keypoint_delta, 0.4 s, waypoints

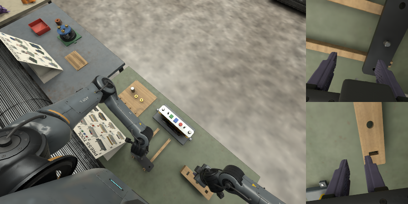R 258 807 -120, 0 100 0, -69 0 -72, 29. L -67 858 9, 0 100 0, -64 0 -77, 72. Base. Camera 939, 0 93 36, 100 0 0

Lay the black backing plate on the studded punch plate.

R500500500 L495500437495500503504501495 B500500500
